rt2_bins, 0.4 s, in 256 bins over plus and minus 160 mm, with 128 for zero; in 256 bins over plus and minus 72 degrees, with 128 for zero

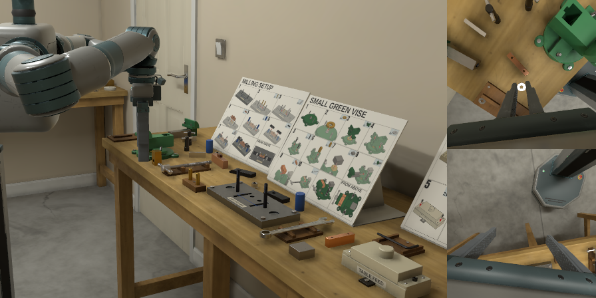R 375 -369 189, 0 0 -100, 0 100 0, 128. L 398 418 59, 1 0 -100, -41 -91 0, 21. Base. Camera 343 -1667 535, 17 95 -26, 98 -17 2

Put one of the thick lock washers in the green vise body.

0 128 128 128 128 128 128 0 137 70 137 128 128 78 223 128 128 128
